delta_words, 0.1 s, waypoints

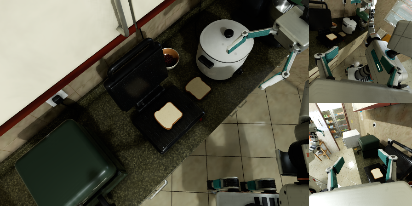R 208 480 287, -82 28 -50, -53 -4 85, 121. L 107 478 -268, 41 44 80, 91 -21 -35, 144. Camera 989, -7 93 37, 100 8 0

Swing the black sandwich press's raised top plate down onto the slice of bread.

R left 40 down 20 tipaway 6 cw 2 tipright 2 close 12 L left 1
